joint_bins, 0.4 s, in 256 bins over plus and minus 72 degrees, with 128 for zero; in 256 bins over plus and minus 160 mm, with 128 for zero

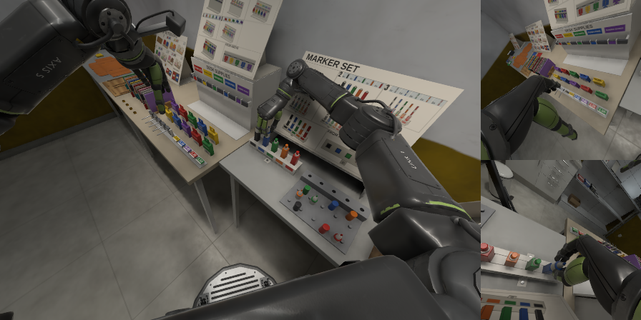R joints 84 31 -75 43 115 -97 -92, 572 -234 114, 1 0 -100, -29 96 0, 16, tips 15 30 125, 24 61 126, 6 60 126, -10 40 66, -22 39 59. L joints 100 28 -70 91 -114 97 -123, 555 99 301, 0 0 -100, -100 0 0, 96, tips 15 12 123, 21 -106 124, 4 -106 125, -13 -107 122, -28 -104 102. Torso joints 377. Base. Camera 100 -17 522, 64 -14 -76, -21 -98 0

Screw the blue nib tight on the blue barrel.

128 128 128 128 128 128 128 0 129 137 125 127 127 127 127 126 126 128 128 126 129 128 126 128 128 128 128 128 128 128 255 128 128 128 128 128 128 128 128 128 128 128 128 128 128 128 128 128 128 128
